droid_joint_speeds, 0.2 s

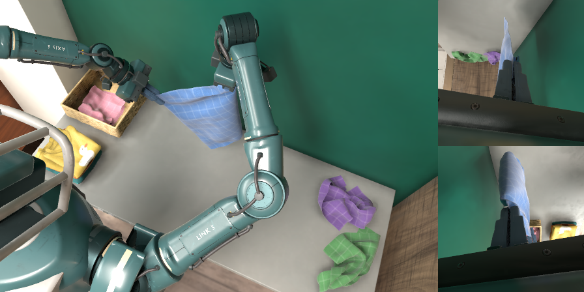R joints 129 38 -98 72 -67 103 124, 513 -235 1229, 18 9 -98, -98 -4 -18, 2. L joints 136 12 -144 95 16 27 91, 507 -35 1054, 17 -69 -70, 98 7 17, 2. Torso joints 367. Base. Camera -14 -397 1911, 46 15 -88, 39 -92 5

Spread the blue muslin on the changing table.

[-0.06, 0.02, -0.04, 0.07, -0.07, -0.10, 0.00, 1.00, 0.34, -0.15, -0.13, -0.21, -0.80, 0.50, 0.86, 0.96, -0.004, 0.000, 0.000, 0.00]
